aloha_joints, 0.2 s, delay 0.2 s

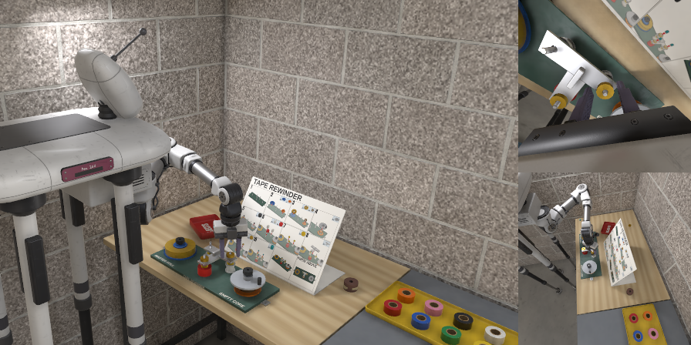R joints -44 101 93 140 85 80 -151, 519 -139 86, 0 0 -100, 81 -58 1, 43. Torso joints 643. Base. Camera -571 -1256 996, 69 63 -36, 68 -73 3
[-0.762, 1.757, 1.616, 2.451, 1.491, 1.394, -2.628, 0.39, 0.643, 0.000, 0.000, 0.000]

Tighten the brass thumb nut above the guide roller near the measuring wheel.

[-0.760, 1.756, 1.619, 2.452, 1.494, 1.393, -2.631, 0.00, 0.643, 0.000, 0.000, 0.000]
